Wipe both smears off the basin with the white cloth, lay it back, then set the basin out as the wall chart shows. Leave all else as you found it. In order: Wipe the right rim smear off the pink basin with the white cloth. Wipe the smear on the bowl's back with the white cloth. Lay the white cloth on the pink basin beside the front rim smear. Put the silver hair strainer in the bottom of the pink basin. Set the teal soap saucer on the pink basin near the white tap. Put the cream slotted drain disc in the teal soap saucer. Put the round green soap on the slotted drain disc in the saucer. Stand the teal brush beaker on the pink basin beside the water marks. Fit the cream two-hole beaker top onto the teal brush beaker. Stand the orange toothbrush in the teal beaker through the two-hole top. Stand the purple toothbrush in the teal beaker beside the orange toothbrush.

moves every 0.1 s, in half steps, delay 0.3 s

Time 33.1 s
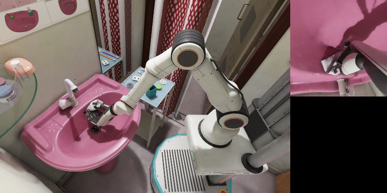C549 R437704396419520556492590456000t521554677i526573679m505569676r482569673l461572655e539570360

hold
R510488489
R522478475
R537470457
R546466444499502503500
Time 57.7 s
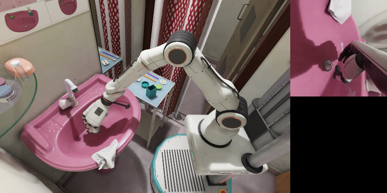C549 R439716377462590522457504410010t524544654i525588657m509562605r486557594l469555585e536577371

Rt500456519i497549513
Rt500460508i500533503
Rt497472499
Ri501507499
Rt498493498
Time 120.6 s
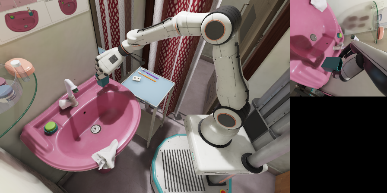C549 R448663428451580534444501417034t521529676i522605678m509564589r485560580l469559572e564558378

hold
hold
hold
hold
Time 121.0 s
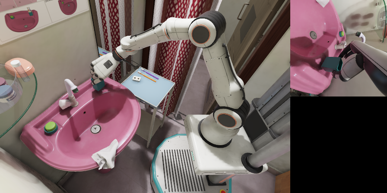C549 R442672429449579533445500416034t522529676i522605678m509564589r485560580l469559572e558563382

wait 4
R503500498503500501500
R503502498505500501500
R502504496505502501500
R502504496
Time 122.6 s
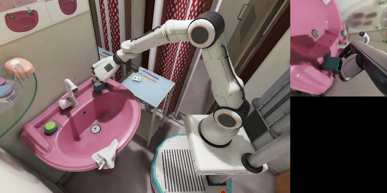C549 R442675429449578536444502417034t521529676i522604678m509564589r485560580l469559572e557564382

hold
hold
hold
hold
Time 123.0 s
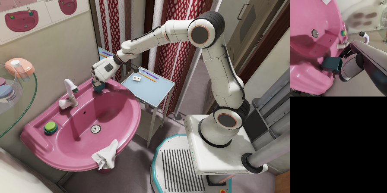C549 R442675429449578536444502417034t521528676i522604678m509564589r485560580l469559572e557564382

R502498499t500508499i500493499
Rt501500500i500499500
R502496499t500499500i500501500
Rt500499500i501501500
Rt499499500i500502500
Rt500498500i500502500
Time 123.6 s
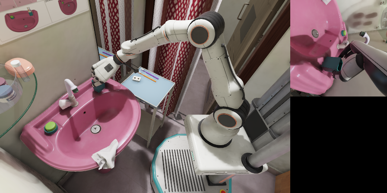C549 R442675429449578536444502417036t522527676i521605678m509564589r485560580l469559572e557564382

R502498499t500495500i500504500m500499506r500499502l501498504
Rt500496500m500499508r500497509l500498504
Rt500498500m500500508l501498508
Ri499501500m500500508r500499504
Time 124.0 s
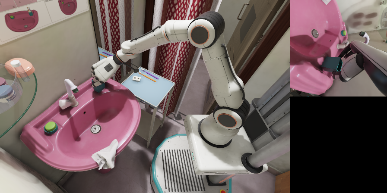C549 R442675429449578536444502417040t521525676i522608678m509564590r485560580l469559573e557564382

Rm500499507r500500503l500500504
Rm500499505r500500503l500500502
Rr500500503l500500502
Rm500500501r500500503l501500502
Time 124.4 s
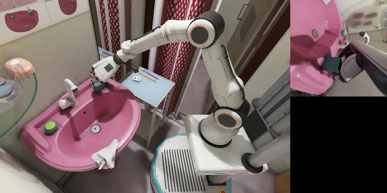C549 R442675429449578536444502417044t521522676i521610678m509563601r486557588l469556581e557564382

Rm500500501l501499502
R507486496t500497500i500503500r500500502
R515468491
R528448488499500503500t500498500
R541436487497502507500
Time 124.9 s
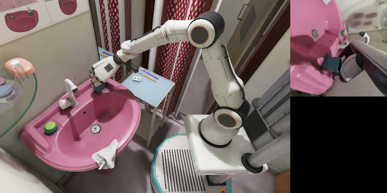C549 R442675429449578536444502417044t521522676i521611678m509562605r486557593l470556584e557564382

R553454498495506515500
R564496517491512524500
R571530532486518532500
R570542542488524535500
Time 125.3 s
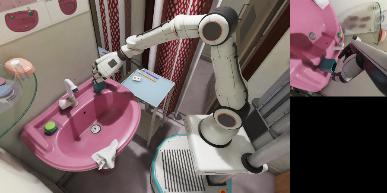C549 R449664426446576536443499418047t521519676i521613678m509562605r486557594l470556585e564558378

R567546546495532534500
R564548548499540529500
R562552549502548522500
R556550550505552516500
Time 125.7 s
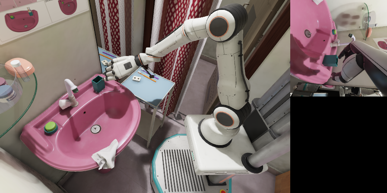C549 R463669433435565540434478428047t521519676i521613678m509562605r486557594l470555585e571556380

R553550550508556505500
R549548550508558498500
R548548548507558489500
R546546549507560481500
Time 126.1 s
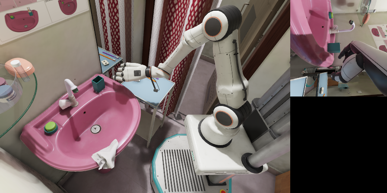C549 R476679445444555562417467454047t521519676i521613678m509562605r486557594l470555585e570559386

R543544549505558474500
R541544548500554469500
R535546547499548471500
R530550542497538472500
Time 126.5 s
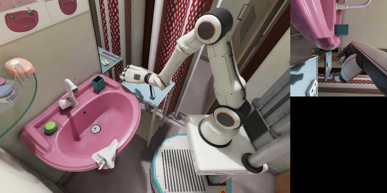C549 R488689457480556581403477491047t521519676i521613678m509562605r486557594l470555585e563561385

R521554534498524480500
R513550525499510491500
R507534512501504497500
hold
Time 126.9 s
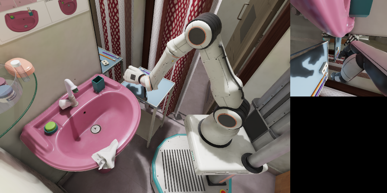C549 R497699467517558580403497522047t521519676i521613678m509562605r486557594l470555585e556565383

hold
R502498499
R501502502
R504516514500498500500
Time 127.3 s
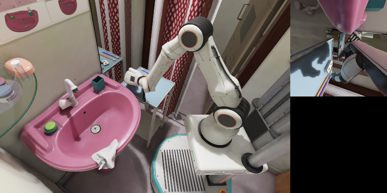C549 R498705470520557579403499525047t521519676i521613678m509562605r486557594l470555585e551571387

R509532527
R512542535499498498500
R510540536
R510532532500498500500
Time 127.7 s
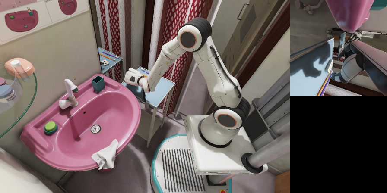C549 R498708472520557580403500524047t521519676i521613678m509562605r486557594l470555585e551572388

R509520523
R505510511
hold
R501498497
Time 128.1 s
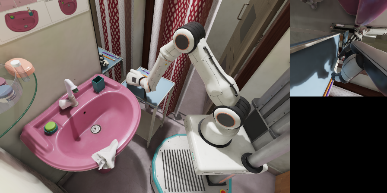C549 R500716479520557580403501523047t521519676i521613678m509562605r486557594l470555585e549579396

hold
hold
R502498499
Rt500506500i500495500
hold
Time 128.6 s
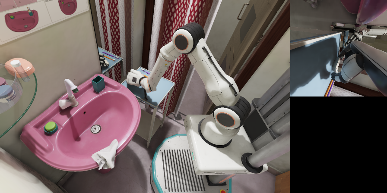C549 R501717480519557580403500523047t521519676i521613678m509562605r486557594l470555585e549580397

Rt500506500i500495500
Rt500504500i500495500
Rt500504500i500495500
Rt500504500i500495500
Rt500502500i500497500
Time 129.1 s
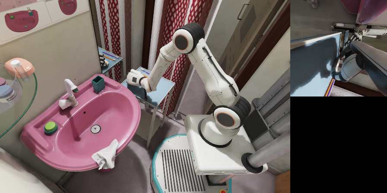C549 R501717480519557580403500523038t521526676i521608678m509562605r486557594l470555585e550580397

Rt501507499i501492499m500500497r500500497l500500498
Rt501513498i502487498m500499495r500500496l501500496
Rt501515497i502485497r500500496l501501496
Rt501516497i502484497m500500495r500500496l501501496
Ri501484497m500500495r500500496l501501496
Rm500500496r500501496
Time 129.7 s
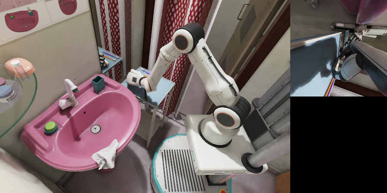C549 R501717480519557580403500523034t522528677i522605678m509562602r486557591l470556582e550580397

Rm500500496r500501496l500501497
Rm500500496r500501496l500501497
R502488499m500500496r500501496l500501497
R502472499m500501497l500501497
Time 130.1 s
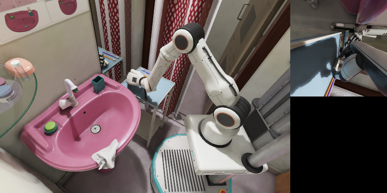C549 R501717480519557580403500523033t521528676i521604678m509561596r486557586l470557577e549580397

R500454496m500502498r499502498
R497438490501498502500
R487428478501490506500m500502498r499502499l500501499
R471428459506476513500
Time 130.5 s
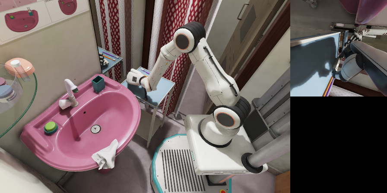C549 R501715480519557580403500523033t522528676i521604678m509562591r486558581l469558573e551578396

R458432446507464519500
R451436438505456520500
R447436436505450520500
R446438437505450516500
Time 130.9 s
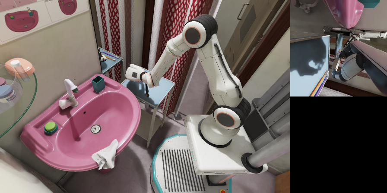C549 R497700476509556582401495514035t522528676i521604678m509564589r485560580l469560572e557569390

R443438436503450512500
R442438439502450508500
R440436440502450503500
R438434440502452499500
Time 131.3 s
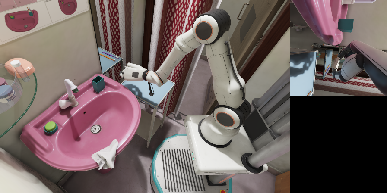C549 R483686462473551582404482480035t522528676i521604678m509565589r485560580l469560572e564562387

R438436440501454495500
R437436438503454489500
R437434438505456485500
R437436438506462482500
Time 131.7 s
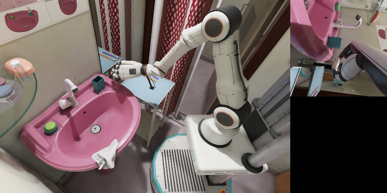C549 R468672448445548568417481447035t522528676i521604678m509565589r485560580l469560572e569558382

R436452445506468480500
R442482458507474481500
R455514476504482488500
R473534493
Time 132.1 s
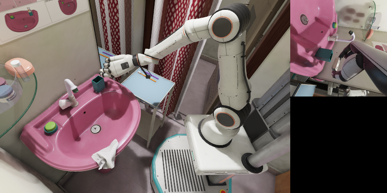C549 R453659434432552551436491424035t522528676i521604678m509565589r485560580l469560572e571554376

R489534502
R498516501
hold
R502498499500500500500
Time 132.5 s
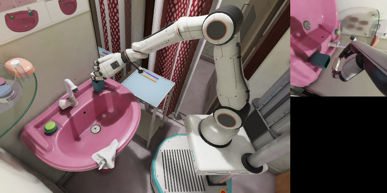C549 R443661428431557545446501416035t522528676i521604678m509565589r485560580l469560572e566557377

hold
hold
R503500498500500504500
R503506498501500509500
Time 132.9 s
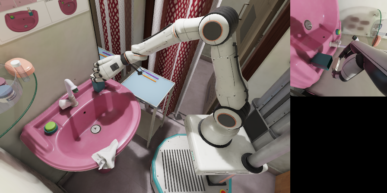C549 R443663429431557544446500416035t522528676i521604678m509565589r485560580l469560572e564558378

R503510498501502513500
R503512498500504516500
R506510499501502513500
R506510499502502511500
R503510501
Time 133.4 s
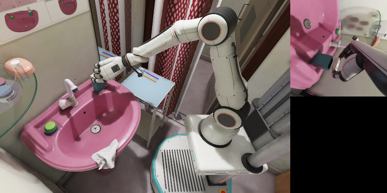C549 R443664429428553545446497416035t522528676i521604678m509565589r485560580l469560572e564559379

R503510501500500504500
R505506501t499516497r500501499
R511504498500500500500
R509500499501500497500
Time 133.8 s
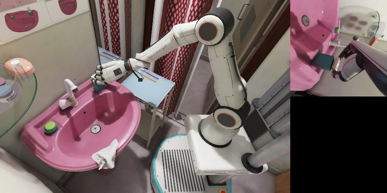C549 R443667428425547546445494417035t522528676i521604678m509565589r485560580l469560572e562560381

R504498500500500493500t501515498
R502498499500500488500
R499500498499500487500
R497500499498500485500
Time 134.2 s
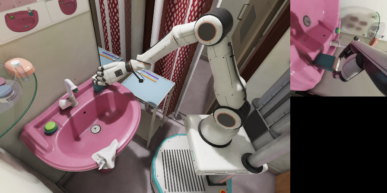C549 R445668429425547546445494417035t520529676i521604678m509565589r486561579l469560572e562560381

R497500499500500484500
R497500499499500487500
R499504498499500491500
R499506498
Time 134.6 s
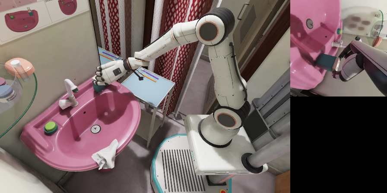C549 R444669429430554546444498417035t520528677i521604678m509565589r486561579l469560572e563560380

R502510499
R502508499t502516497
R502496499
R502496499
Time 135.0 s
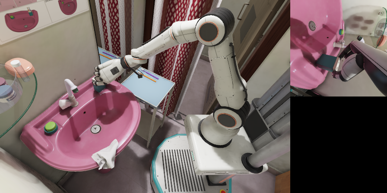C549 R444670429434559546445502417035t520528677i521604678m509565589r486561579l469560572e562559379

hold
hold
hold
hold
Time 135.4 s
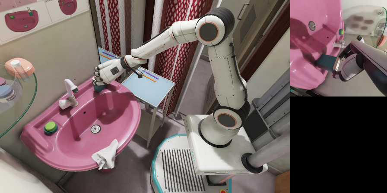C549 R444670429434559546445502417035t521528676i521604678m509565589r486561579l469560572e562559379

Rt501510499i501490499
Rt500502500i500498500
R503498498t500499500i500501500
Rt500499500i500501500
Rt500498500i500502500
Rt500498500i500502500
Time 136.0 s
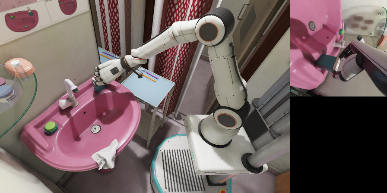C549 R444670429434559546445502417036t521527677i520605678m509565589r486561579l469560572e562559379

Rt500495500i500505500m500499504r500499502l500499502
Ri501504500m500499508r501495505l501496504
Rt501498500m500499508r500499507l501498505
Rm500500509r500499505l501498508
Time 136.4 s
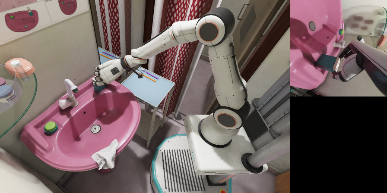C549 R444670429434559546445502417040t521525677i520608678m509564589r486561579l469560572e562559379

Rm500499507
Rm500499506r500500503l501499506
Rr500500503l501500503
Rm500500502r500500503l501500502
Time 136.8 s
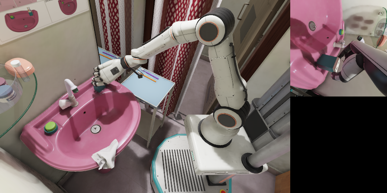C549 R444670429434559546445502417044t521522677i521611678m509563600r486558587l469556580e562559379

Rm500500501r500500503
R505492497r500500503
R515474491
R525454483r500499502
R530444480
